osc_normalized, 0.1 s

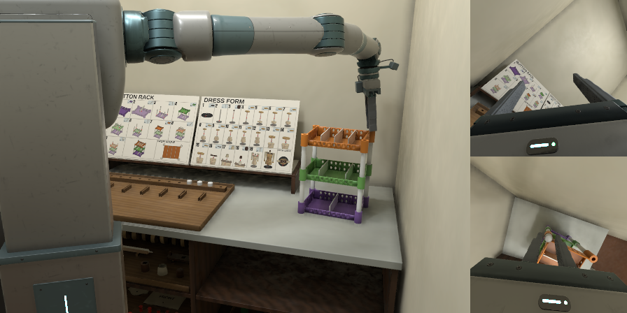R 287 -960 300, -4 -13 -99, -94 34 0, 34. L 524 67 347, 74 -56 37, -57 -25 78, 128. Base. Camera -1023 -166 624, 93 -22 -28, -23 -97 0

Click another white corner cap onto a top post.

[0.003, 0.012, 0.050, 0.000, 0.000, 0.000, 0.47, 0.000, 0.000, 0.000, 0.000, 0.000, 0.000, -1.00, 0.000, 0.000, 0.000]
